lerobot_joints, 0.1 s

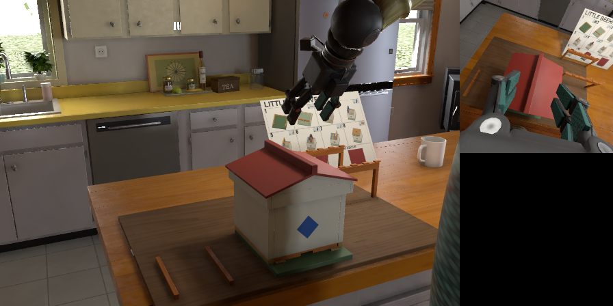R joints 151 20 55 129 91 56 103, 597 31 361, 62 1 -79, 0 -100 0, 70. Torso joints 770. Base. Camera -205 550 567, 88 -37 -30, -39 -92 -1
{"j1.pos": 151.0, "j2.pos": 19.6, "j3.pos": 55.2, "j4.pos": 129.3, "j5.pos": 91.0, "j6.pos": 55.9, "j7.pos": 102.7, "grip.pos": 63, "t1.pos": 769.7, "forward.pos": 0.0, "left.pos": 0.0, "turn_left.pos": 0.0}

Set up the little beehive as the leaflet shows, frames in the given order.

{"done": true}
